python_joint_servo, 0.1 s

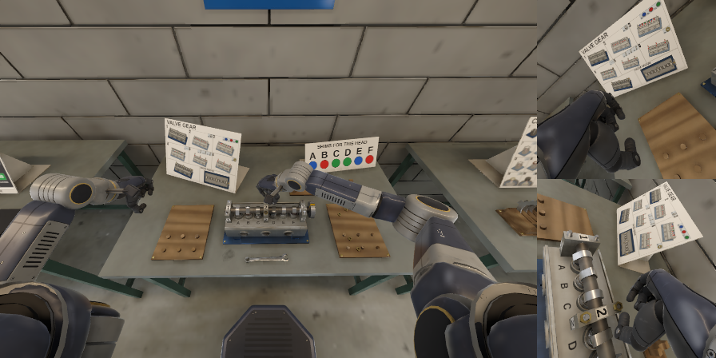R joints 27 64 -92 84 55 -50 15, 523 4 150, 0 0 -100, 69 72 0, 9, tips 18 30 106, 18 65 107, 6 43 74, -10 40 66, -21 39 60. L joints 93 63 -81 106 60 -68 10, 447 402 243, 0 0 -100, -100 -1 0, 20, tips 17 -22 106, 17 -72 108, 6 -43 74, -10 -40 66, -22 -39 60. Torso joints 683. Base. Head 0 49. Camera 112 1 741, 66 0 -75, 0 -100 0
right.servo_j([0.480, 1.115, -1.601, 1.466, 0.964, -0.867, 0.262])
right.gripper.move(0.009)
right.move_thumb(0.018, 0.030, 0.106)
right.move_index(0.018, 0.065, 0.107)
right.move_middle(0.006, 0.043, 0.074)
right.move_ring(-0.010, 0.040, 0.066)
right.move_little(-0.021, 0.039, 0.060)
left.servo_j([1.616, 1.107, -1.420, 1.854, 1.050, -1.185, 0.166])
left.gripper.move(0.020)
left.move_thumb(0.017, -0.022, 0.106)
left.move_index(0.017, -0.072, 0.108)
left.move_middle(0.006, -0.043, 0.074)
left.move_ring(-0.010, -0.040, 0.066)
left.move_little(-0.022, -0.039, 0.060)
torso.move(0.683)
base.move(0.000, 0.000, 0.000)
head.move(0.001, 0.851)

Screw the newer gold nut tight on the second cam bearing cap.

right.servo_j([0.446, 1.108, -1.617, 1.509, 0.892, -0.886, 0.364])
right.move_index(0.017, 0.064, 0.107)
right.move_middle(0.006, 0.043, 0.075)
left.servo_j([1.624, 1.105, -1.422, 1.854, 1.053, -1.182, 0.159])
left.gripper.move(0.021)
torso.move(0.684)
base.move(0.000, 0.000, -0.001)
